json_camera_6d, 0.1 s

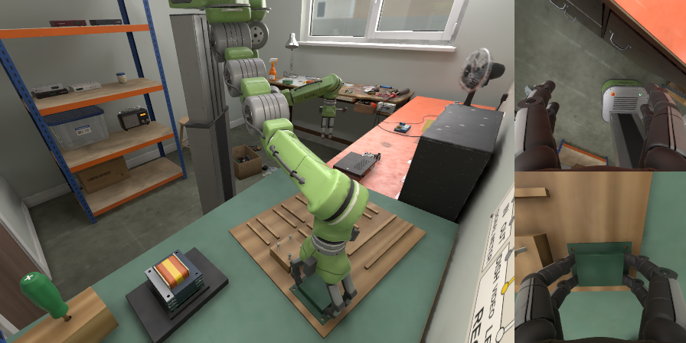R 132 255 515, 3 84 54, 60 42 -68, 63, tips 19 -40 147, 18 39 146, -18 39 146, -18 -40 146. L 380 -223 1325, 3 84 54, -21 53 -82, 126, tips 18 74 147, 18 -74 147, -18 -74 147, -18 74 147. Base. Camera 1378, -3 -84 -54
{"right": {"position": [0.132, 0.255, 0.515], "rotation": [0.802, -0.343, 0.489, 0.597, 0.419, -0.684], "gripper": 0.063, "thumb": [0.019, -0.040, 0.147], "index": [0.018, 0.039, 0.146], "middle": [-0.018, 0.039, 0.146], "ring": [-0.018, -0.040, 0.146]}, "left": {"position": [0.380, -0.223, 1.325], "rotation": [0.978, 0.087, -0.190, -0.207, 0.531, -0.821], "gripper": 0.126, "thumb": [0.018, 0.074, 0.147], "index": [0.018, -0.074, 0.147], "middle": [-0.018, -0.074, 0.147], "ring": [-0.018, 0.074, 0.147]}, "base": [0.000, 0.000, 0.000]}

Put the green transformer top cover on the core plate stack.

{"right": {"position": [0.132, 0.243, 0.508], "rotation": [0.802, -0.343, 0.489, 0.597, 0.419, -0.684], "gripper": 0.048, "thumb": [0.019, -0.026, 0.145], "index": [0.018, 0.018, 0.143], "middle": [-0.018, 0.018, 0.142], "ring": [-0.018, -0.018, 0.143]}, "left": {"position": [0.380, -0.223, 1.325], "rotation": [0.978, 0.088, -0.190, -0.207, 0.531, -0.822], "gripper": 0.126, "thumb": [0.018, 0.074, 0.147], "index": [0.018, -0.074, 0.147], "middle": [-0.018, -0.074, 0.147], "ring": [-0.018, 0.074, 0.147]}, "base": [0.000, 0.000, 0.000]}
